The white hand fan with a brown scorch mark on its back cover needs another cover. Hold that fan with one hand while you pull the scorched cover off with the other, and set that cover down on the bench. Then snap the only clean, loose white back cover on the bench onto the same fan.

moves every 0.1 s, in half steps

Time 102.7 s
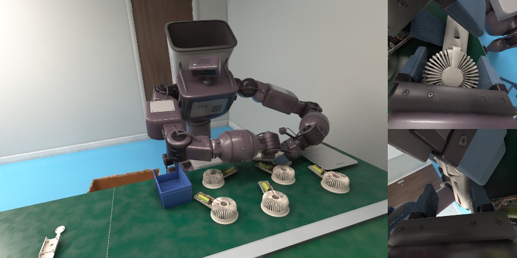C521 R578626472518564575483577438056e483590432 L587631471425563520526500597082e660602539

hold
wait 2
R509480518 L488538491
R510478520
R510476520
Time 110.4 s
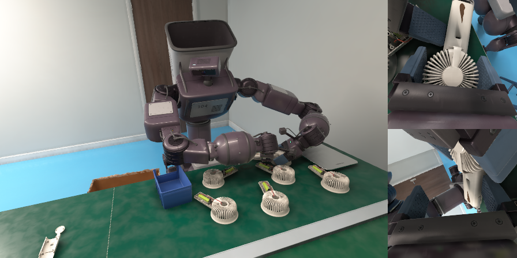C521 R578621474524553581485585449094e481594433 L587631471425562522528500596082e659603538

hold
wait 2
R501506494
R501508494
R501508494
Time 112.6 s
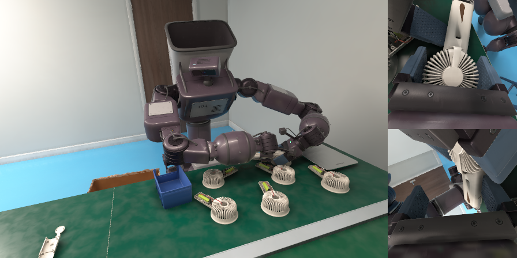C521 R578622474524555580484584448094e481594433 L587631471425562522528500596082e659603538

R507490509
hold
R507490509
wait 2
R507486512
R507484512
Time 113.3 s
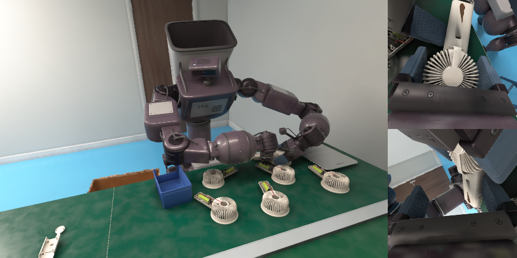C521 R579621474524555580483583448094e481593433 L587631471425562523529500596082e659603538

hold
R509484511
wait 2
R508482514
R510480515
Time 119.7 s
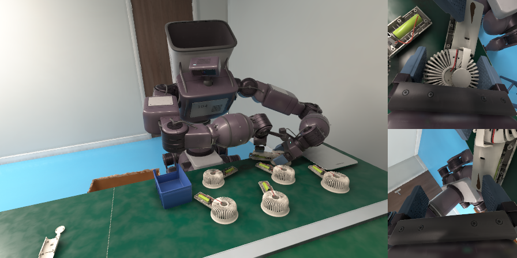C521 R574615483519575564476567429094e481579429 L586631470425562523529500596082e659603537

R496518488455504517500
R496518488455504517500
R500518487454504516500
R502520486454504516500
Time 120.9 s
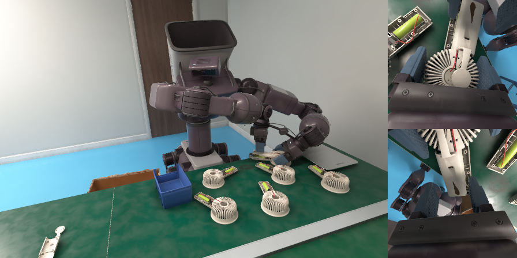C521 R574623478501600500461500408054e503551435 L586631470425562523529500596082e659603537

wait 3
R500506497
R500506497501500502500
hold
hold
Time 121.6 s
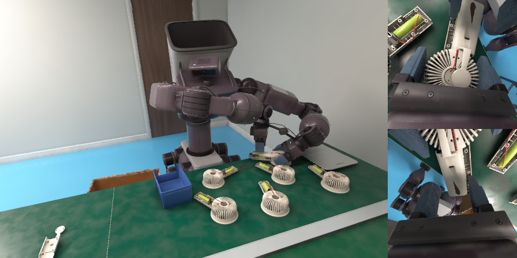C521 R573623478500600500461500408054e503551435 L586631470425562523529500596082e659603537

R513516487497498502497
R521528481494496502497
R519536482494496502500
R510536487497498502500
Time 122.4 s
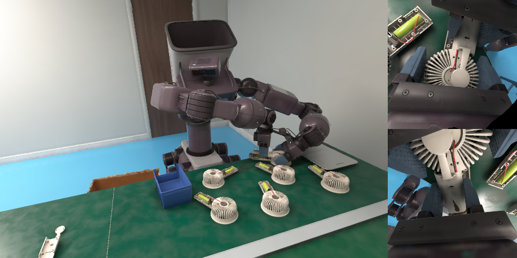C521 R577629476498600496463495407036e507555437 L586631470425562523529500596082e659603537

hold
hold
R500506497501500502496
hold
hold
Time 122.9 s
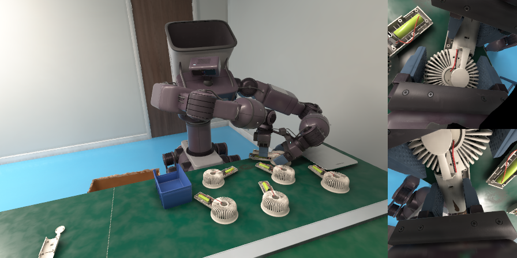C521 R576629476498600496463495407036e507555437 L586631470425562523529500596082e659603537

R503504498
R502504499502500499490
R499500498
R493496501
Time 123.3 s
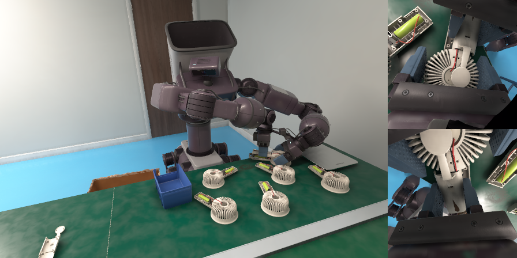C521 R576629476498600495463495407036e507554437 L586631470425562523529500596082e659603537

R482492504 L495528497
R474486505 L496520498
R467468506 L499512498500500500500
R454444506501508504500 L502504499502500499512
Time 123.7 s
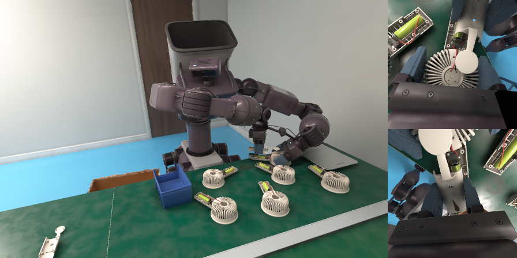C521 R571624477499600496463496407037e503552435 L586631470425562523528500596082e659603538

R447428491500530500500
R433426479500556500500e427438481
R417436466499572498500e410442479
R413454454500578500500e397456479 L501500502
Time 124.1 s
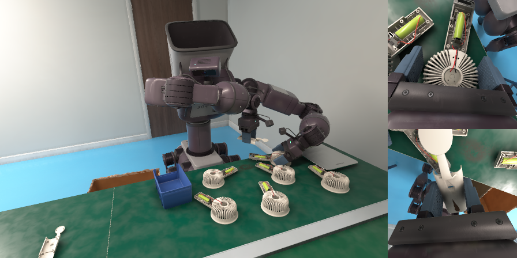C521 R556609473499600496430496429038e489539431 L586630470425562522528499596094e659603537

R408472445502580499500e387472479 L504482499
R406478439502580499500e379476486 L512456496
R404484436499578498500e374484492 L518440496
R402488430500578500500e372488502 L523438494
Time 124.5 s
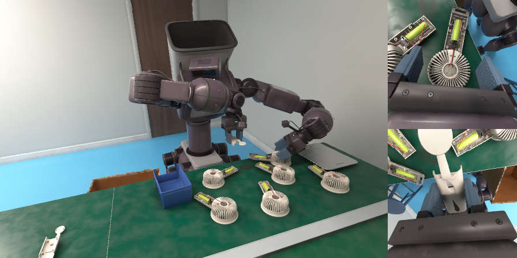C521 R537603460499600497402498478038e464534428 L589620469425563522528499596094e661598537

R399494427502580499500e368494510 L525440493
R399498424502580499500e367498518 L525442490
R397500424500578500500e371500527 L525444493
R397500421500578500500e378504535 L521450494498500501500
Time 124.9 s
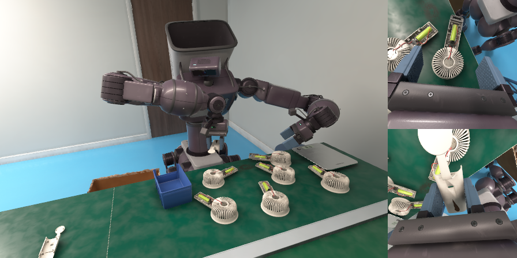C521 R515602445499600498406499535038e437533432 L594608468425563522528499596094e663591536

R396504419500578500500e383508541 L513472497
R395506418500578500500e392510547
R393506416500580500500e400510551
R395508418499580498500e413514551
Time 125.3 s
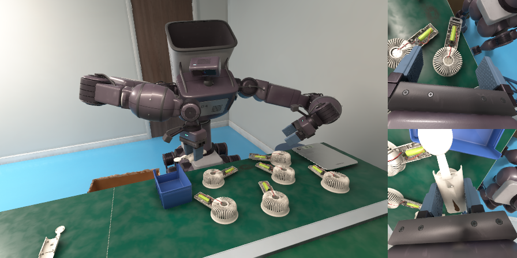C521 R493602428499600499440500580038e413534442 L595605467425562522528500596094e663589536

R395512415500578500500e426512548
R396512416500578500500e441508544
R396512416500578500500
R397516418498578501500
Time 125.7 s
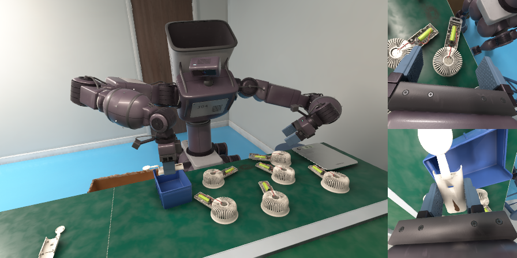C521 R471604411499600500492500600038e400536451 L595605467425562522528500596094e663589536

R397518418500578500500
R400520421500578500500
R403524421500578500500
R407528423500578500500
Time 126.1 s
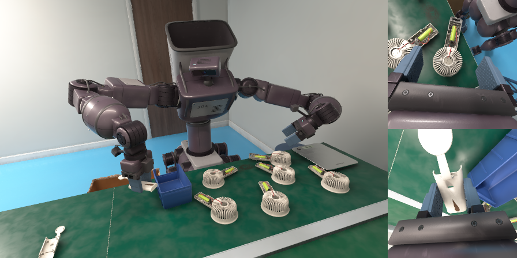C521 R450608395499600500547500588038e394539456 L595605467425562522528500596094e663589536

R411534425500580500500e502504496
R413540428498580501500
R420550433500578503500
R429566442501574502500
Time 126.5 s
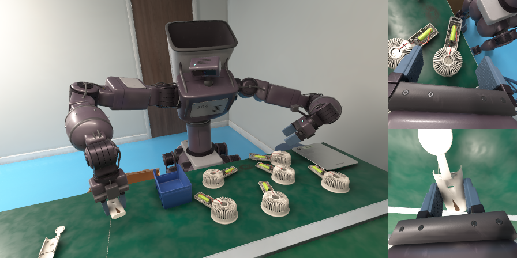C521 R434615382499600501584500555038e395542454 L595606467425562522528500596094e663589536

R446580454500556500500
R464588467500536500500
R481578482498518501500
R494558492
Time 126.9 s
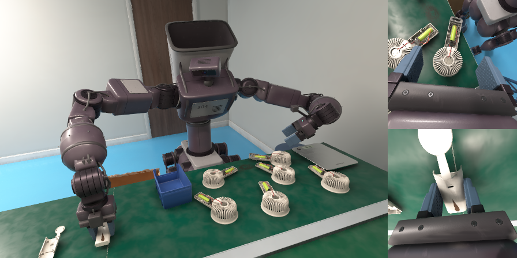C521 R424633375499600501596501527038e399548448 L595606467425562522528500596094e663590536

R502530499
R503512500500498500514 L500500500
hold
hold
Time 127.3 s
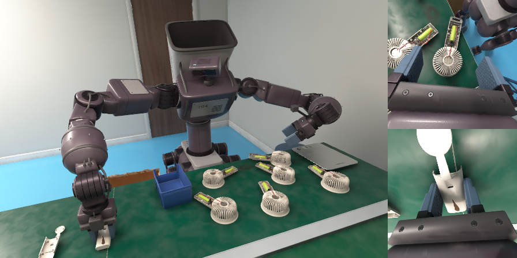C521 R424634375499600501596501527038e400550448 L595606467425562522528500596094e663590536

hold
hold
hold
hold
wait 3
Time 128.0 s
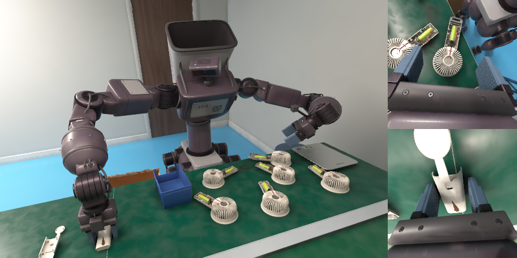C521 R425635375499600500596501527052e400550448 L595606467425562522528500596094e663590536

R499472498499500498504
R493438495494500499500e483472521
R472404481482502496500e468462538
R448396467468504492500e458462551
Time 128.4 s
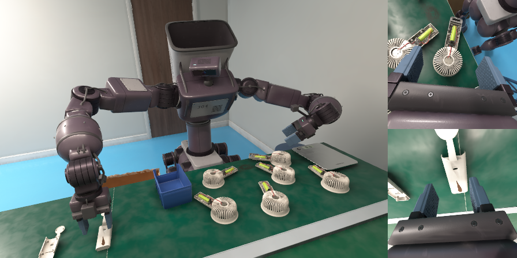C521 R423624373500600495596501527055e397545452 L595605467425562522528500596094e663589536

R415412450456506489500
R395430438450506488500
R385452435446506486500
R391474438448506485500
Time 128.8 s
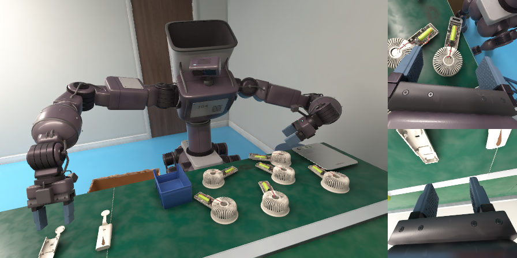C521 R400608360509590457598501522056e388543462 L595606467425562522528500596094e663589536

R420510453461504490500
R455536472477504493500
R484532487 L502502499
R493514498496500501500
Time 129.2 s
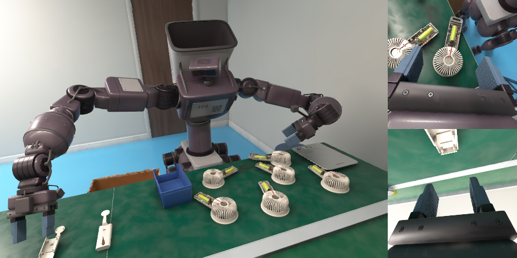C521 R391613355511582445598500520056e387545463 L595606467425562522528500596094e663590536

R500500500498500501500
hold
R500508497
R504528492
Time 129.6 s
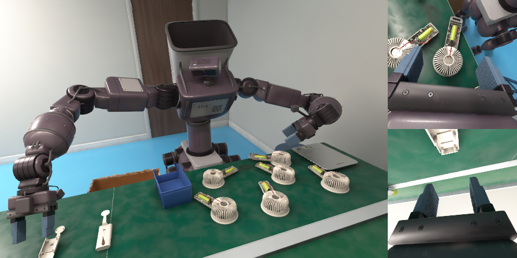C521 R391613355511582444598500520056e387546462 L596606467425562522528500596094e663590536

R506550485
R508570481
R505572481
R505562483e525528470
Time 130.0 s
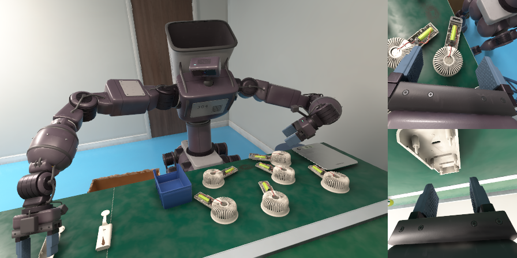C521 R392627351511582444598500520056e391551456 L595606467425562522528500596094e663590536

R503552488
R502530493
R502512499500500500479
hold
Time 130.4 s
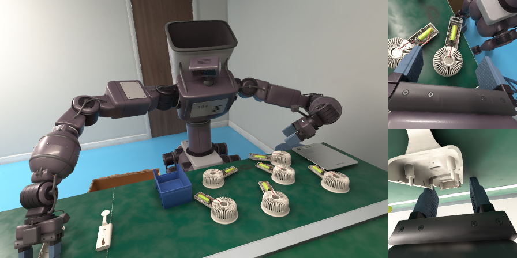C521 R392632350511582444598501520056e394555453 L595606467425562522528500596094e663590536

R500500500
hold
hold
hold
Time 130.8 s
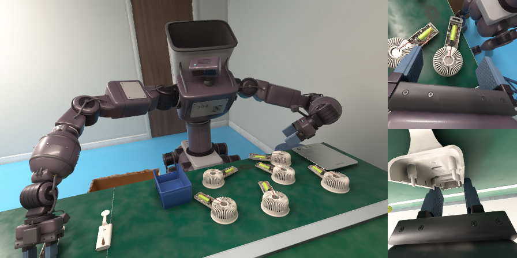C521 R392632350511582444598501520037e394555453 L596606467425562522528500596094e663590536

R500500500500500500496
R500500500
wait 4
R500498503
R500496503
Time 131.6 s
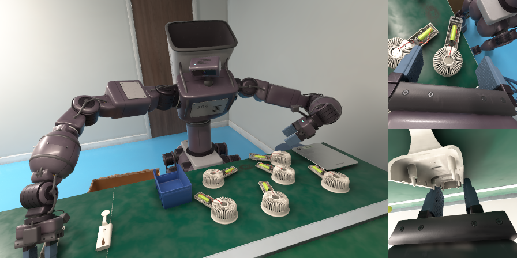C521 R392632350511582444598501520036e394555453 L595606467425562522528500596094e663590536

R498496501
hold
hold
hold
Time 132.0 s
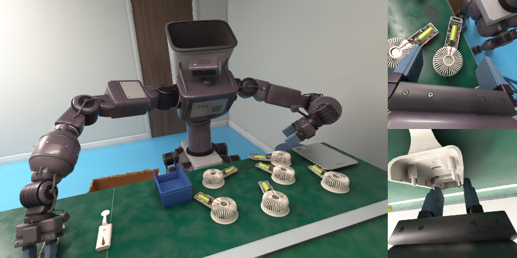C521 R392631350511582444598501520036e394555453 L595606467425562522528500596094e663590536

R501470502 L497488500503498500470
R507438505502502496500 L493476498504494499500
R522406518512508480500 L487466493509488498500
R544398534524514463500 L481464489513480497500
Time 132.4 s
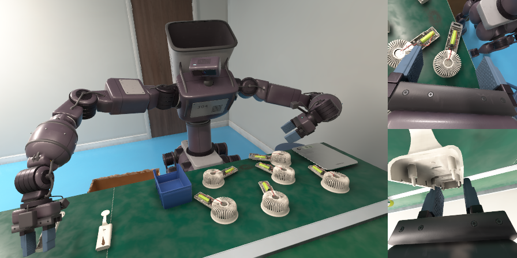C521 R395618353516584448598491516036e391549457 L594601466424562521522495597087e664588535

R568404551537520450500 L472462484518474496500
R588416566546524446500 L465458482520470497500
R600430579554526445500 L457454478523468497500
R608444586556526448500 L452454474525466496500
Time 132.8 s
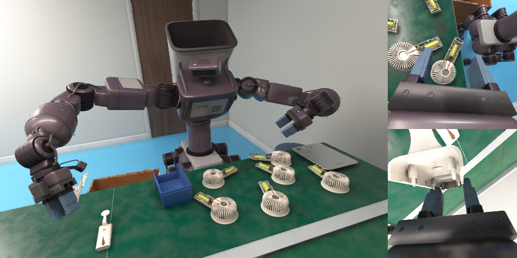C521 R413602366541586470588454489036e387543463 L586592462423562514501479598064e663584530

R613454589560526453500 L447454471524466499500
R616458592563524458500 L444452470524466499500
R617464594566522464500 L445452469526466500500
R617470594566520468500 L445452469524466501500
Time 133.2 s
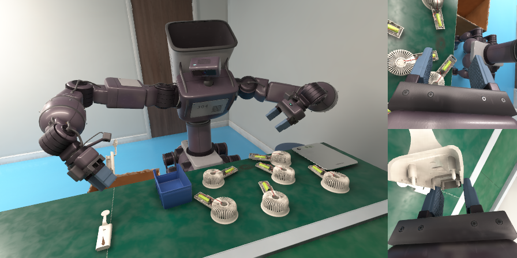C521 R434594382560580494570444457036e384541467 L576584457422562507480465591064e661580521

R617472594566518471500 L444456470524466501500
R617474594569516474500e506494498 L445456472524466501500
R617474594570512478500e511494491 L444456470525466503500
R617474594570510483500e515498483 L444456470525466506500
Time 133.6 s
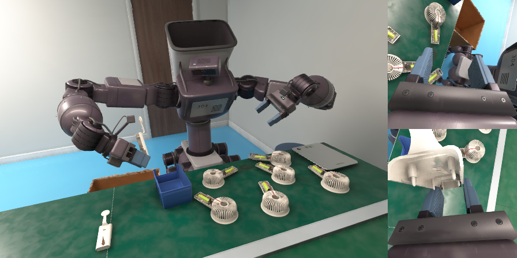C521 R461588404575562522553464423036e385540467 L563573450420560497458448574064e658576511

R615480595571508487500e518502478 L441462470525466506500
R616480592574504490500e521504468 L442464469525466506500
R614478593573502493500e528502461 L446464474523468507500
R616480592575498495500e537502453 L453474479522472506500
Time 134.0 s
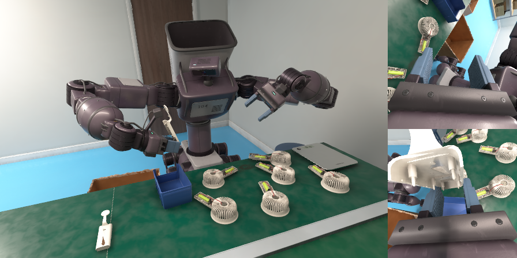C521 R481584420580543543549498413036e389540462 L552567445420559490446436555064e653571500

R614482591576494499500e546502446 L457484481519476505500
R613484589575490502500 L462492484515480506500
R613486589578486505500 L469500489508488504500
R615490585577482508500 L477506493
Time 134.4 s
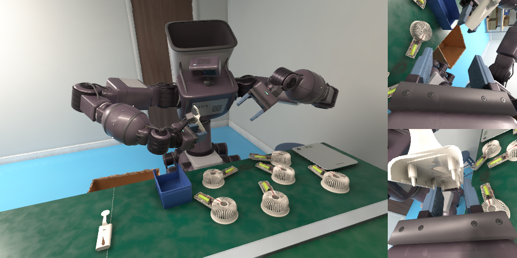C521 R508580440575510566554547431036e400542449 L544565442420558485442429540064e649569494

R608496576573480509500 L486506496
R598504566564478511500e598530431
R580514547542484508500 L500498500
R561518529518494504500
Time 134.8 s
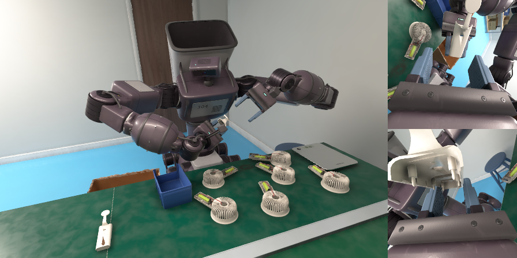C521 R526582452566488574557571460036e418548436 L542565441420558485442429540064e647570493

R531516514
R512506506
hold
hold
hold
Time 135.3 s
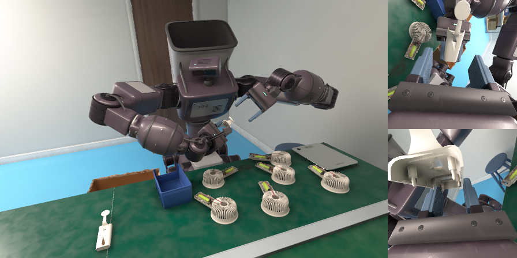C521 R529583453566488574557572460036e422550434 L542565441420558485442429540064e648570493

hold
L478514497
L455530492
L440540489502498499500
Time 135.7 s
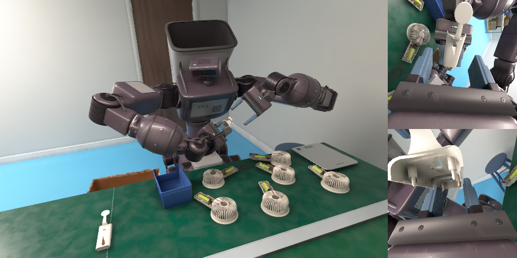C521 R529583453566488574557572460036e422550434 L538568441420558485442429540064e645571490

L443538489e467510465
L448534492e469510471
L457528493e473512475
L473520495e483510485
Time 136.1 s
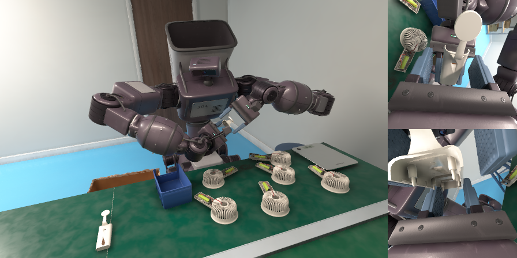C521 R529583453566488574557572460036e422550434 L526576439420558485441429539064e639574484

L490508497500500500471e495504494
hold
hold
hold
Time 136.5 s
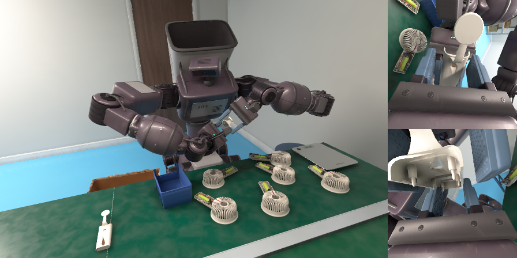C521 R529583453566488574557572460036e422550434 L526576439420558485441429539048e638574483

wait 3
R500498500500500500496
R500498500500500500509
hold
hold
R500500500500500497490
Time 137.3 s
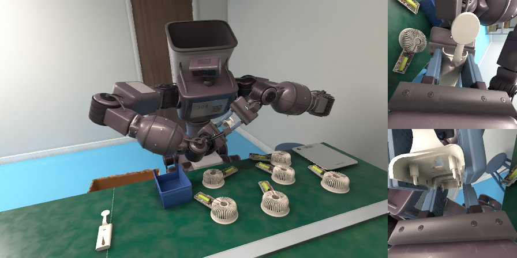C521 R529583453567488574557572460034e422550434 L526576439420558485441429539036e638574483

hold
R500500500500500500509
hold
hold
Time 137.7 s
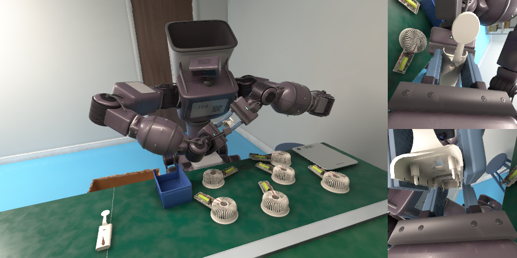C521 R529583453566487574557572460033e422550434 L526576439420558485441429539035e638574483

hold
hold
L500500500500500500493
hold
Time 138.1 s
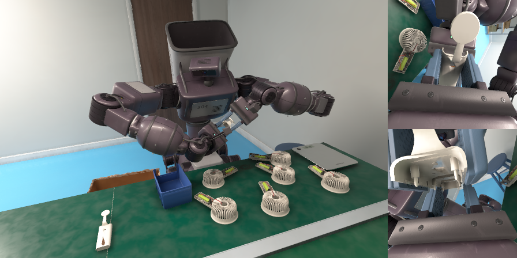C521 R529583453567488574557572460036e422550434 L526576439420558485441429539036e638574483

hold
hold
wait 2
R500500500500500500521
L500500500500500500505
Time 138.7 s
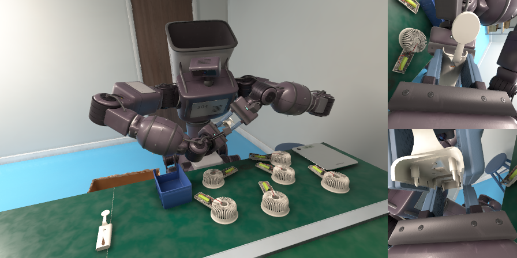C521 R529583453567488574557572460035e422550434 L526576439420558485441429538034e638574483

hold
L500500500
hold
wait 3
R493504501
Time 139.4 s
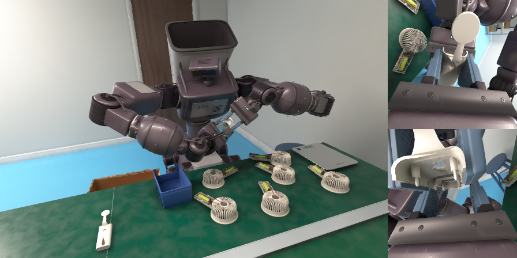C521 R529583453567488574557572460056e422550434 L526576439420558485441429538034e638574483

R473514498
R450520501 L507498502502498499500
R431516506 L528490506508494494500
R421508516 L553486512517486486500
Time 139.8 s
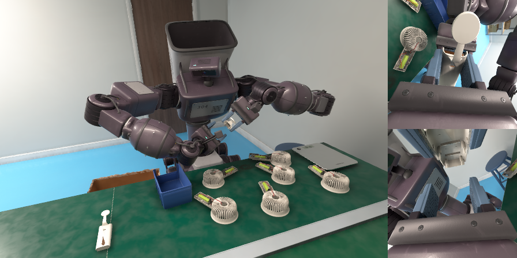C521 R520586453567487574557572460056e415551437 L528576439421559485440429536034e639573484

R417498524 L569498517530470474500
R418494529 L574520520540458466500
R421488529 L579538522543448461500
R427488530e441478554 L581550523542444459500
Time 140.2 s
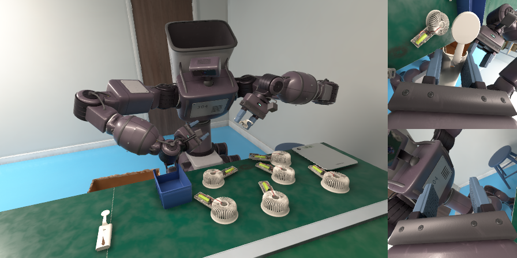C521 R503585459567487573557572460056e400548448 L543579443441579483420440500034e646562490

R436488525 L581556523535440457500
R452490520 L580560524532436457500
R473496511 L580562524525434457500
L580564524521432458500e506480511
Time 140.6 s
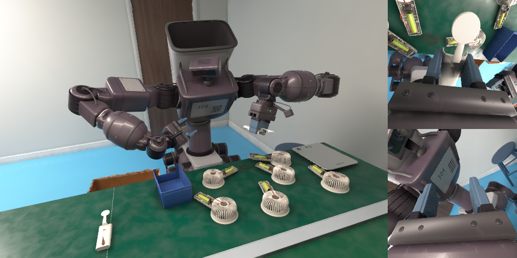C521 R493583463567487573557572460056e392545456 L560590447475595483418470451034e649556494

L578566525515430458500
L574562523509432457500
L564560521502436458500
L554556516499442463500
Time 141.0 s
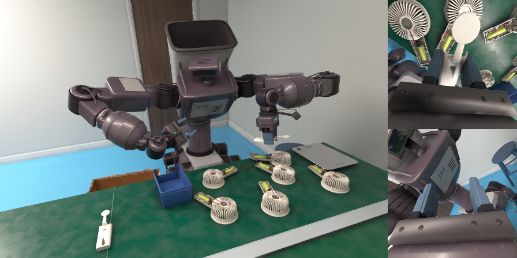C521 R493583463567487574557572460056e392545456 L575603452512598486446495416034e649555494

L537550512496458472500
L523538507496474482500
L511522504498488491500
hold
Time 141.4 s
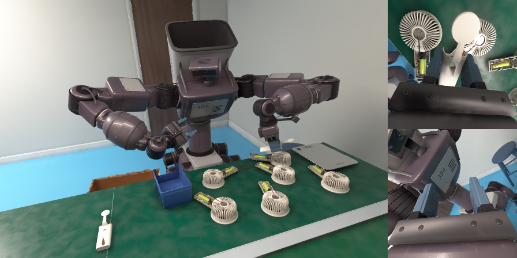C521 R493583463567487574557572460056e392545456 L581611454529595488465499406034e648559492

hold
L496512521506502513500
L492524542511502527500e528506539
L492532557512500531500e537508550
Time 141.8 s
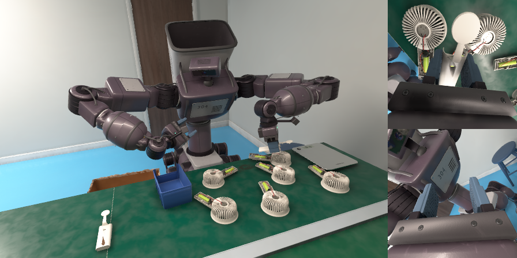C521 R493583463567487573557572461056e392545456 L580614458521598492464500407034e651560496

R500498500 L491536563511500530500
R500500500 L491544563509500524500
L495546555506502518500
L496544537503500510500
